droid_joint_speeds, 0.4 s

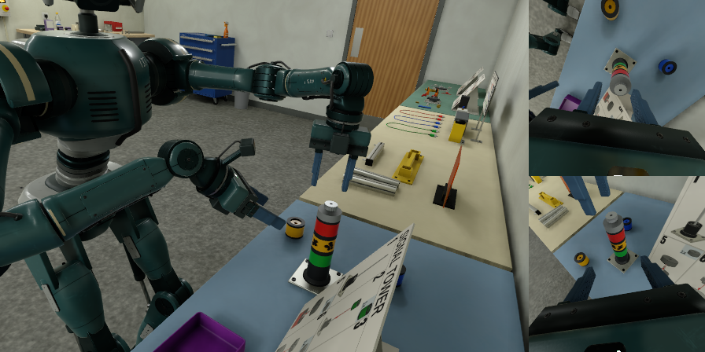R joints 58 38 -61 114 -130 54 23, 515 -20 198, 55 61 -57, 74 -67 0, 81. L joints 92 10 -74 49 -97 103 -34, 598 89 243, -1 -3 -100, 96 29 -2, 52. Torso joints 413. Base. Camera 753 -576 549, -38 83 -42, 89 46 10

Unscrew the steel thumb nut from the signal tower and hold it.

[0.00, -0.01, 0.00, 0.00, -0.01, 0.00, 0.01, 0.26, 0.02, -0.18, -0.06, -0.31, -0.05, -0.03, -0.21, 0.55, 0.000, 0.000, 0.000, 0.000]
